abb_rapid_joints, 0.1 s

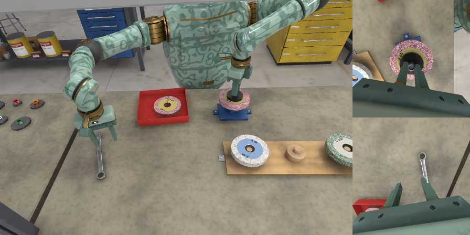R joints 108 63 -91 71 -130 122 -38, 528 -494 131, -1 1 -100, 7 -100 -1, 50. L joints 129 14 -112 108 -89 83 106, 408 20 123, 1 0 -100, -72 69 0, 18. Torso joints 295. Base. Camera 1036 -335 678, -70 12 -71, 22 97 -6
T_ROB_R: MoveAbsJ [107.9,62.7,-91.0,70.5,-129.8,121.7,-37.9], vmax, fine, tool0;
T_ROB_R: g_MoveTo 49.9;
T_ROB_L: MoveAbsJ [129.0,13.7,-111.7,107.6,-88.9,82.6,106.4], vmax, fine, tool0;
T_ROB_L: g_MoveTo 18.1;
Set_torso [295.1];
Set_base [0.0,0.0,0.0];

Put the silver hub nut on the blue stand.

T_ROB_R: MoveAbsJ [106.3,60.4,-91.9,58.1,-129.1,118.2,-46.2], vmax, fine, tool0;
T_ROB_L: MoveAbsJ [128.7,13.6,-111.7,107.8,-89.6,83.0,77.4], vmax, fine, tool0;
T_ROB_L: g_MoveTo 0.0;
Set_base [-0.1,0.0,0.0];
